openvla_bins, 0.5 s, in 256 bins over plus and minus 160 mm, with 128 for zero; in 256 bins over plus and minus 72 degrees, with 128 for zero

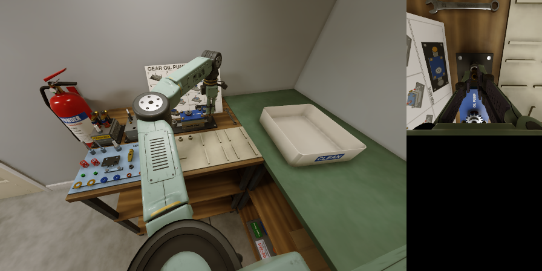R 35 -142 743, 0 71 70, 22 68 -69, 11. Camera 512, 0 -71 -70

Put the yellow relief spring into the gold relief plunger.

128 139 139 128 128 128 20
